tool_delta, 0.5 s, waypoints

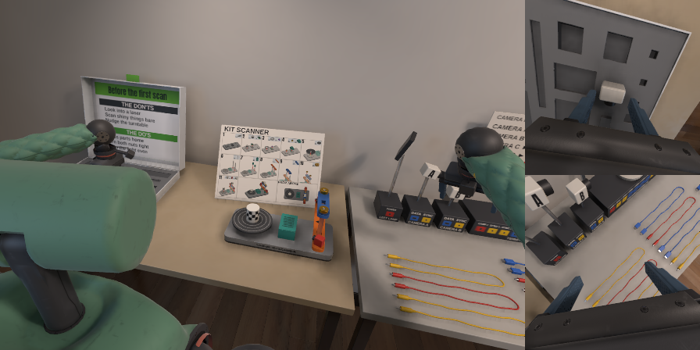R 595 424 646, 41 88 24, 71 -14 -69, 110. L -517 591 889, 0 100 1, -21 1 -98, 58. Base. Camera 679, 3 50 86, 100 -6 0

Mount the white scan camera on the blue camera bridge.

R500500500 L502499515500501499500
